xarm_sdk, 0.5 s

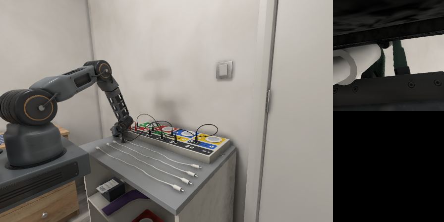R 513 298 803, 8 82 -56, -100 9 -1, 17. Base. Camera -15 -639 1140, 74 65 -18, 66 -75 -3
arm.set_servo_cartesian([513.1, 297.6, 802.6, -178.9, 55.7, -94.1])
arm.set_gripper_position(151)
base.move(0.0, 0.0, 0.0)

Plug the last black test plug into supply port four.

arm.set_servo_cartesian([512.5, 294.8, 801.6, -179.9, 55.3, -94.9])
